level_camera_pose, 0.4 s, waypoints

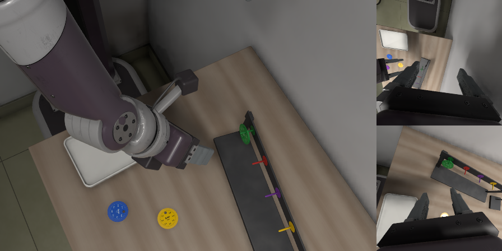R 43 592 202, 51 85 16, 73 -32 -61, 54. L 153 407 394, 0 100 0, 87 0 49, 94. Camera 720, 6 93 37, 100 -7 0
R511648300551585516573468439054 L538602348500600500587500549094

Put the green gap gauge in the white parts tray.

R521653305570568520539487409054
